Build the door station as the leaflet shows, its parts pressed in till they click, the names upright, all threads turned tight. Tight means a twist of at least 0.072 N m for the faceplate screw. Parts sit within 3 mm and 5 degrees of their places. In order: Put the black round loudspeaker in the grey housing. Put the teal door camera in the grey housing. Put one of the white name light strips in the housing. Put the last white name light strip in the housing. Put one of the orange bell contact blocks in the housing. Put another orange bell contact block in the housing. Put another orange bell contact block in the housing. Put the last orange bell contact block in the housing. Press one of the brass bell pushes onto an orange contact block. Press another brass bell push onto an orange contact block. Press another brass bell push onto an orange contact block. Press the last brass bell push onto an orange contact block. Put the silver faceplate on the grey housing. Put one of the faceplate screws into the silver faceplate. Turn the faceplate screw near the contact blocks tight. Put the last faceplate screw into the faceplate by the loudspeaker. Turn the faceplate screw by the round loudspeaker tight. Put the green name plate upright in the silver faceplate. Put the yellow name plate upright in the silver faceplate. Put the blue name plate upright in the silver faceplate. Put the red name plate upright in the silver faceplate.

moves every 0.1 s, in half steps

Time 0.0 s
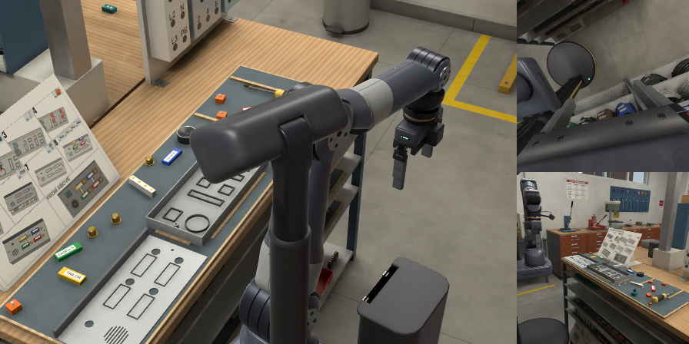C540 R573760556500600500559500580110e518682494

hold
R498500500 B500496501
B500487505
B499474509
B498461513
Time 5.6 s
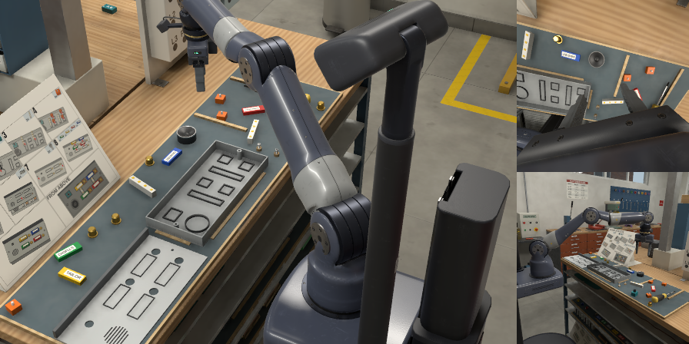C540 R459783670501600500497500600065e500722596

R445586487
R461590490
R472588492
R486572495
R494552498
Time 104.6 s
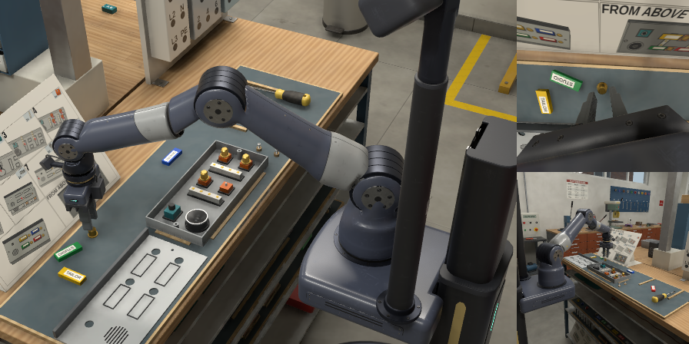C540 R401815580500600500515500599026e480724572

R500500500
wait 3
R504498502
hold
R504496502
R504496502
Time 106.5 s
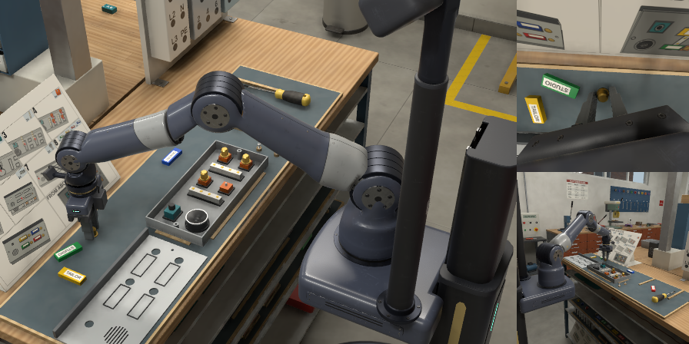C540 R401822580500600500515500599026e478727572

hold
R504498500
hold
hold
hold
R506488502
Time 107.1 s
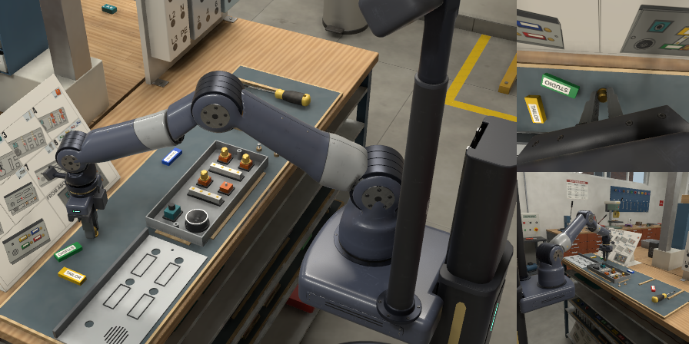C540 R402822580500600500515500599017e478727572

R514470507500502500500
R533456516500504500500
R558454528500508500500
R580462537500512500500
R590470542500512500500
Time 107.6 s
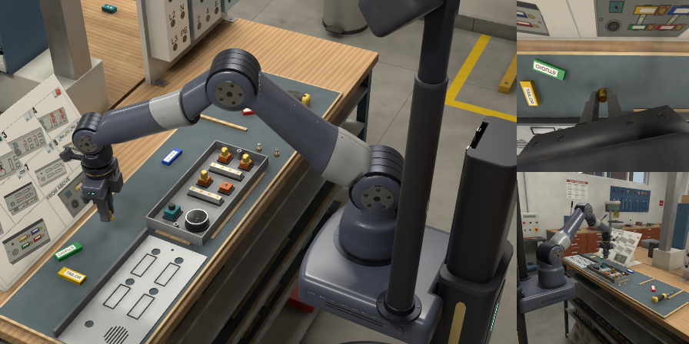C540 R413813585500600500520500598017e487714574

R593480544500512500500
R593486544500514498500
R593490544500514498500
R595494544500514500500
R597496544500514500500
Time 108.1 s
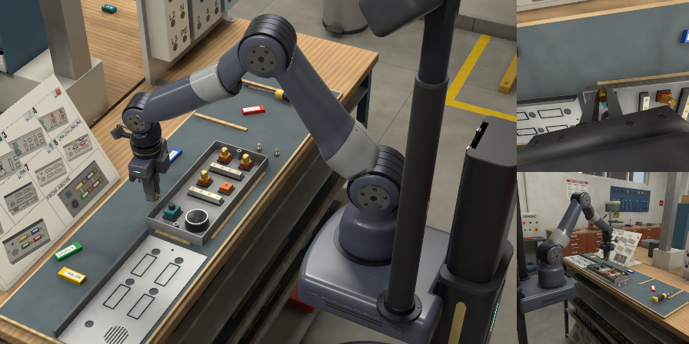C540 R438809597500600500533500595017e504699579

R595496546500512500500
R593498544500512498500
R595500544500514498500
R593504544500514500500
R590508542500512500500
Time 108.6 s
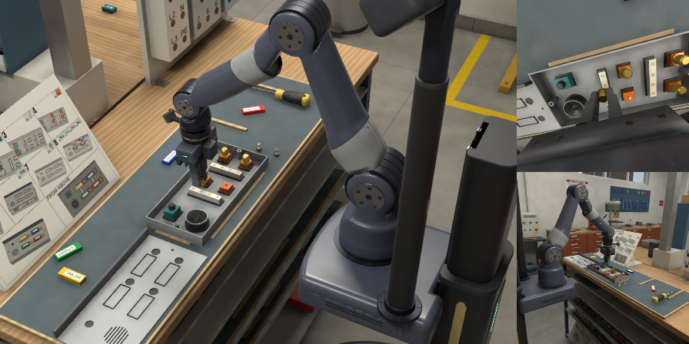C540 R464809610499600500544501590017e518691583

R576512535500508498500
R553516525
R529516514
R512508505
R504500500
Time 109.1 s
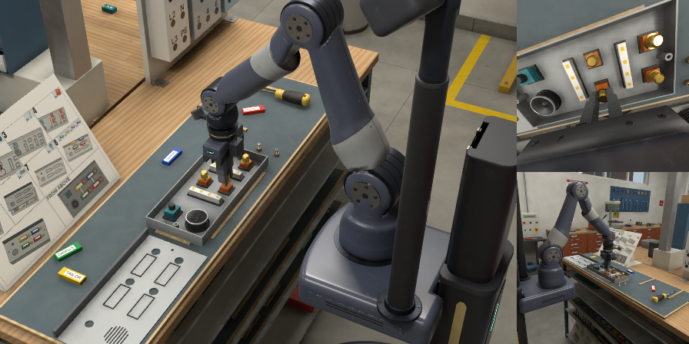C540 R476813615500600500547500588017e523690586

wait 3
R500500500
hold
R500500498
R500500498
hold
hold
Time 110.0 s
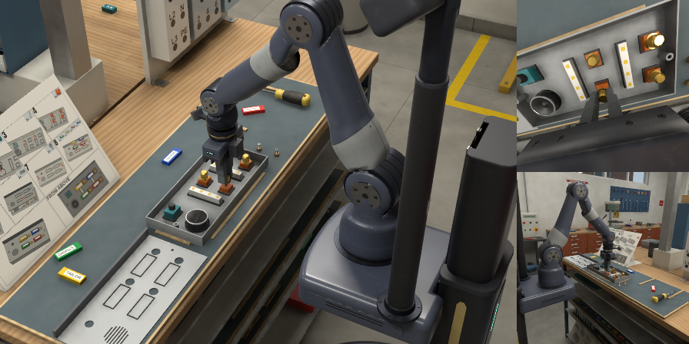C540 R476813615500600500547500588017e523690586

R502502500
R502506500
R502510500
R500514500
R500514500
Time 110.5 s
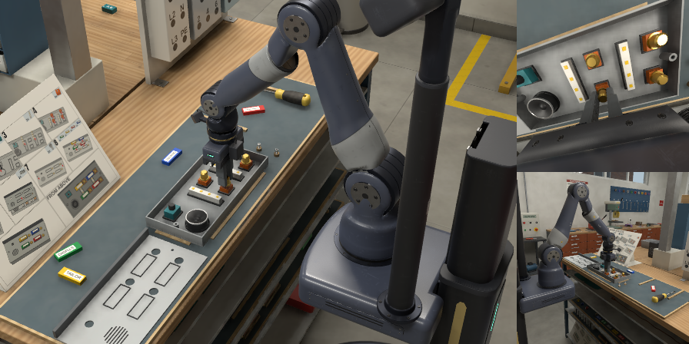C540 R476815615500600500547500588017e521691587

R502512500
R502508500
hold
hold
R502504500500500500510
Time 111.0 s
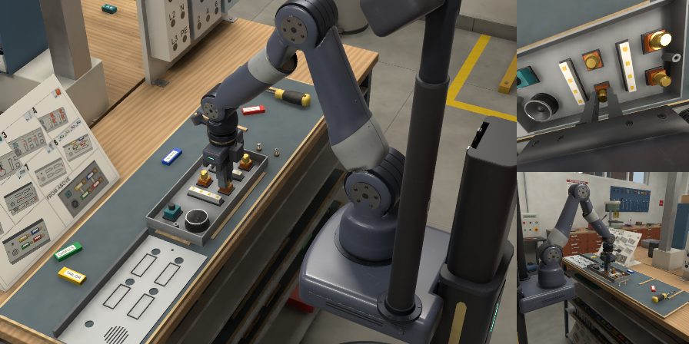C540 R476817615500600500547500588017e520691587

R502504500500500500507
hold
hold
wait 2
R500486500
R500464498500502500500
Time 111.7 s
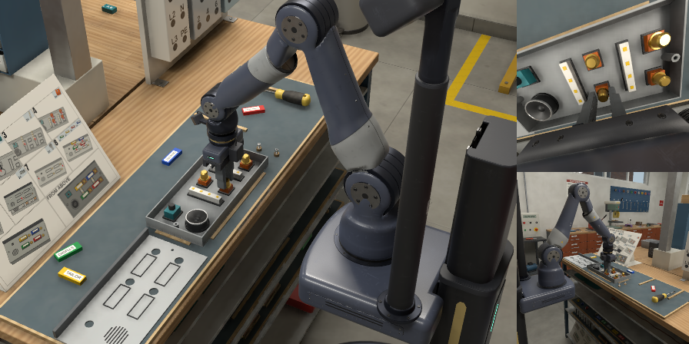C540 R476815615500600500548500588024e521691587

R489450485500510500500
R470448464500524500500
R451460443500538500500
R438478426500548500500
R431492418500554500500
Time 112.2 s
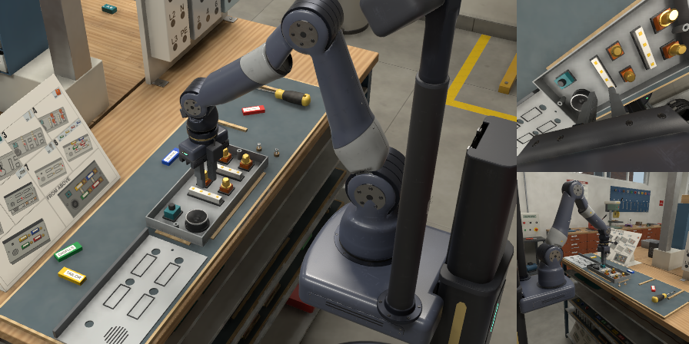C540 R464805601500600500573500569024e522688579

R429498415500556500500
R429500417500556502500
R429500417500556502500
R429500415498556502500
R429500417498554500500
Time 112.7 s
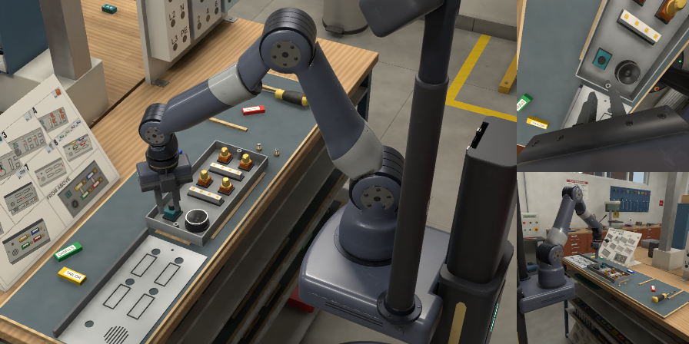C540 R444805578500600500597500523024e511693571

R429500417500556500500
R429502417500556502500
R431506418498556502500
R431508418498556502500
R431512420500552502500
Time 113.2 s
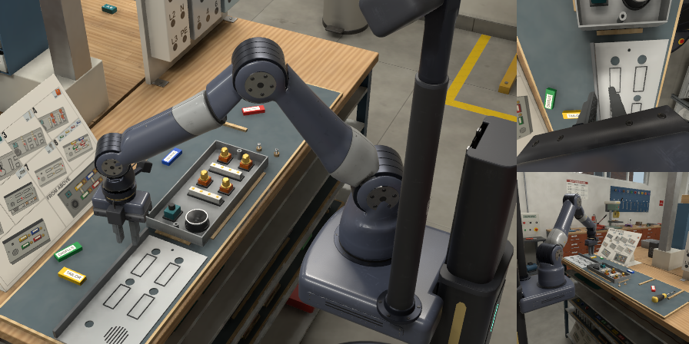C540 R424807555500600500596500471024e498702561

R433518422500546500500
R444524434500534500500
R465530458
R483524479
R496510494498500502500
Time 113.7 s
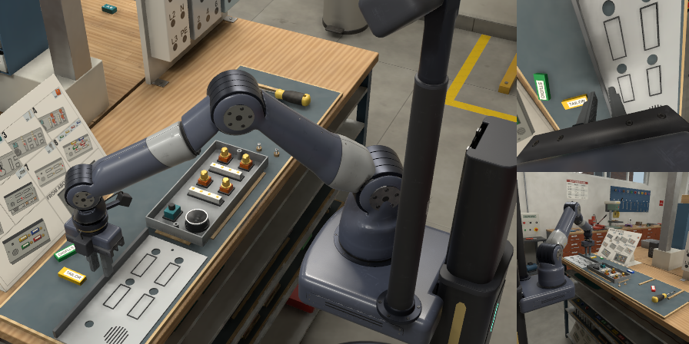C540 R413814542501600500588500453024e487714553

hold
R502498502
hold
R502502500
R504506500
R504514498
